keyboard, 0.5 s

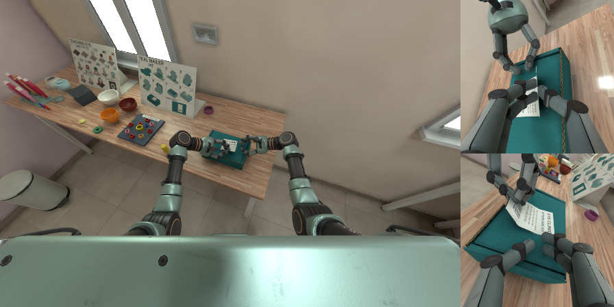R 64 650 461, -79 54 29, 9 -36 93, 10, tips 0 -13 144, 12 15 146, -12 15 147. L -21 631 426, 76 61 24, -26 61 -75, 0, tips 0 7 145, 12 -7 146, -12 -5 146. Base. Head 0 57. Camera 739, 0 84 54, 100 0 0

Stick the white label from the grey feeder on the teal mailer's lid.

R> z20 thumb 0 -3 1 L> d1 r1
